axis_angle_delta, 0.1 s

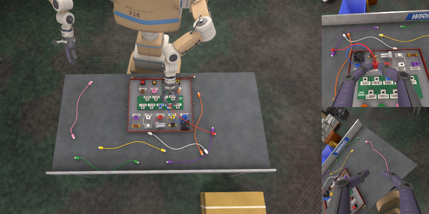R 464 -351 284, 59 2 -81, -53 -75 -41, 28, tips 0 -22 146, 0 22 146. L 595 223 185, 57 11 -81, 17 -99 -1, 7, tips 0 12 146, 0 -11 146. Base. Camera 1064 250 1437, -33 -6 -94, -15 99 0

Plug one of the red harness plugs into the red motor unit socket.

right position: 0.0 0.0 0.0; gripper: 2.8; thumb: 0.0 -0.1 -0.1; index: 0.0 0.0 0.0
left position: 1.8 -2.8 -3.0; rotation: 0.11 -0.99 0.00 10.5; gripper: 0.0; thumb: 0.0 -2.6 -1.4; index: 0.0 3.7 -2.4
